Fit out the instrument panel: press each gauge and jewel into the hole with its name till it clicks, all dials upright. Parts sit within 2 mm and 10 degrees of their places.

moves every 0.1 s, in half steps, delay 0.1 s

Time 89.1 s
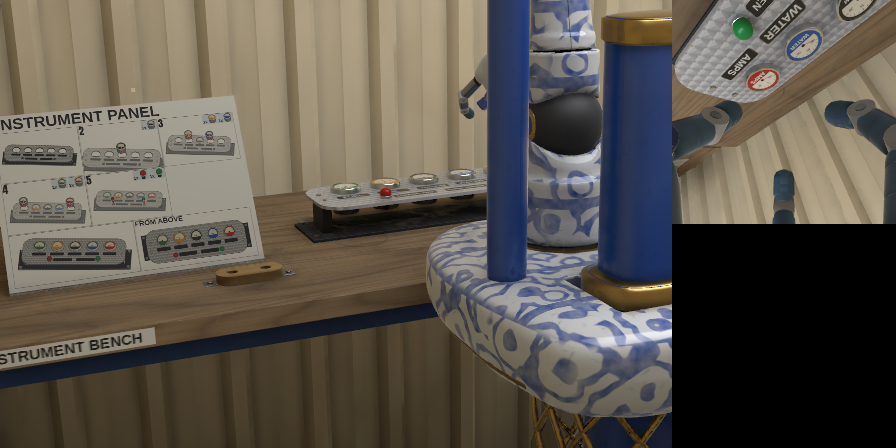C515 R568582735496576564445445562069t500457647i537521646m463521647e574482632

hold
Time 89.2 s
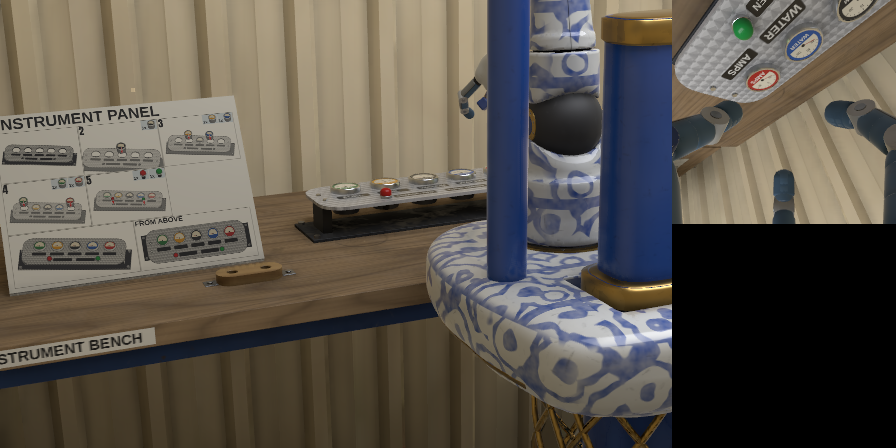C515 R568582735496576564445445562069t500457647i537521646m463521647e574482632

done
